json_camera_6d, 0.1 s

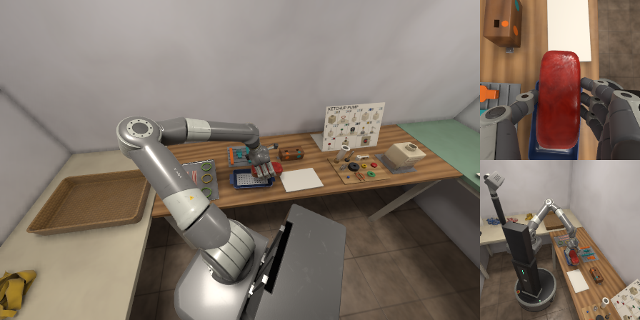R 143 47 881, 39 58 71, 11 74 -66, 72, tips 0 -50 176, 30 44 178, 0 46 178, -30 45 178. Base. Head -62 48. Camera 802, 0 -67 -74
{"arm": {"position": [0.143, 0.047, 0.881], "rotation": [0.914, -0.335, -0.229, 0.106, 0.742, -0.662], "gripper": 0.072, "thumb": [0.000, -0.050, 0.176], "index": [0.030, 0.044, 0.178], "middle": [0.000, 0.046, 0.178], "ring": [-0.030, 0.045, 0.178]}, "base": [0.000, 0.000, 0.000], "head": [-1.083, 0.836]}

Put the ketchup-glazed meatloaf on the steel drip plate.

{"arm": {"position": [0.096, 0.053, 0.887], "rotation": [0.915, -0.325, -0.237, 0.088, 0.737, -0.670], "gripper": 0.058, "thumb": [0.000, -0.037, 0.174], "index": [0.030, 0.038, 0.178], "middle": [0.000, 0.039, 0.177], "ring": [-0.030, 0.039, 0.178]}, "base": [0.000, 0.000, 0.000], "head": [-1.083, 0.837]}
